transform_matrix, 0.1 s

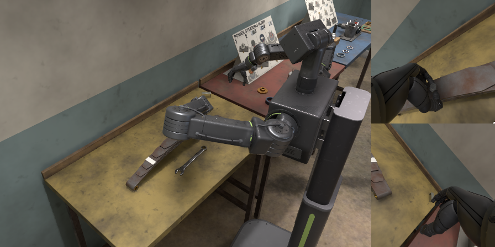R 433 -327 162, 0 0 -100, 99 10 0, 58, tips 12 4 105, 18 75 105, 4 74 105, -10 75 102, -23 76 91. L 494 108 103, 0 0 -100, -98 -19 0, 10, tips 14 -21 90, 15 -51 92, 5 -36 62, -9 -34 55, -18 -33 50. Base. Camera -122 1065 1038, 42 -67 -61, -85 -53 1
right matrix: -0.102 0.995 0.001 0.433 0.995 0.102 0.000 -0.327 0.000 0.001 -1.000 0.162; gripper: 0.058; thumb: 0.012 0.004 0.105; index: 0.018 0.075 0.105; middle: 0.004 0.074 0.105; ring: -0.010 0.075 0.102; little: -0.023 0.076 0.091
left matrix: 0.191 -0.982 0.003 0.494 -0.982 -0.191 -0.002 0.108 0.002 -0.002 -1.000 0.103; gripper: 0.010; thumb: 0.014 -0.021 0.090; index: 0.015 -0.051 0.092; middle: 0.005 -0.036 0.062; ring: -0.009 -0.034 0.055; little: -0.018 -0.033 0.050
base: 0.000 0.000 0.000

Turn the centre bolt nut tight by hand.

right matrix: -0.102 0.995 0.002 0.433 0.995 0.102 0.000 -0.327 0.000 0.002 -1.000 0.162; thumb: 0.013 0.004 0.105; little: -0.023 0.077 0.092
left matrix: 0.174 -0.985 0.001 0.494 -0.985 -0.174 0.000 0.107 0.001 -0.001 -1.000 0.103; gripper: 0.004; thumb: 0.015 -0.027 0.088; index: 0.016 -0.047 0.089; middle: 0.005 -0.036 0.060; ring: -0.009 -0.034 0.053; little: -0.018 -0.033 0.049
